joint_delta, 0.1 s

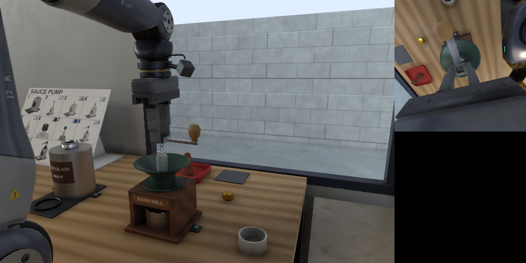R joints -7 11 88 -1 80 -90, 427 40 1006, 1 -2 -100, -99 -12 -1, 29. Torso joints 397. Camera -46 -337 1157, 83 50 -23, 51 -86 -2

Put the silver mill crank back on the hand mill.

R499507518499476502483
